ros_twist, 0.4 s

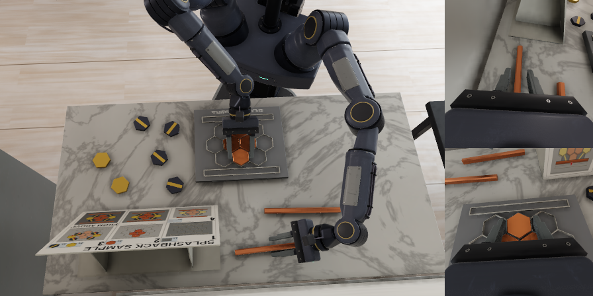R 505 106 42, 68 35 -64, 45 -89 0, 59. L 732 310 53, 40 -67 -62, -86 -52 0, 33. Base. Camera 897 208 1091, -34 -15 -93, -41 91 1

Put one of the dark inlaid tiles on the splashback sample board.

right_twist: {linear: {x: 0.064, y: -0.061, z: 0.077}, angular: {x: -0.01, y: 0.00, z: -0.12}}
right_gripper: {position: 0.067}
left_twist: {linear: {x: 0.000, y: 0.000, z: 0.000}, angular: {x: 0.00, y: 0.00, z: 0.00}}
left_gripper: {position: 0.034}
cmd_vel: {linear: {x: 0.000, y: 0.000}, angular: {z: 0.000}}
